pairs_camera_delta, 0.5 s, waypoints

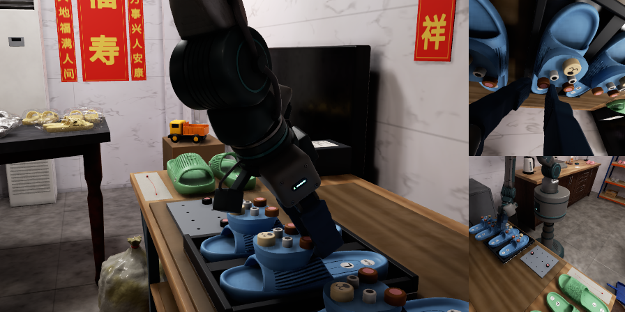R 98 91 588, 44 70 56, -38 -41 83, 28. Camera 322, 0 -98 -22

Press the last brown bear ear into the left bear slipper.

position x=-1 y=-10 z=-2 rotation rx=+0.0 ry=+0.1 rz=+0.1 grip=-6
